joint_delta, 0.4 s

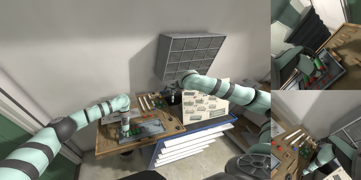R joints 37 83 -33 120 85 -79 71, 449 -337 1188, 0 0 -100, 100 0 0, 81, tips 13 -10 103, 20 89 104, 5 90 105. L joints 69 10 -73 65 139 -118 -74, 366 -31 1026, 8 1 -100, 100 0 8, 37, tips 13 -13 104, 20 -63 105, 5 -63 105. Torso joints 436. Base. Head -14 38. Camera 78 -24 1581, 76 -19 -62, -24 -97 0

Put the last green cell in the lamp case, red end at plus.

L489490500483485504485485t501485497i499507499m500507498 B500500500
